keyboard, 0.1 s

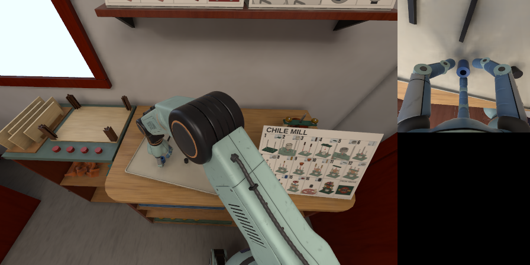R -177 672 384, 0 100 0, 91 0 -41, 39, tips 0 -27 146, 24 14 147, -24 13 147. Base. Camera 701, 0 77 63, 100 0 0

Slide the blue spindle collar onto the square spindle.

> x2 thumb 0 2 0 index -3 -1 0 middle 3 -1 0
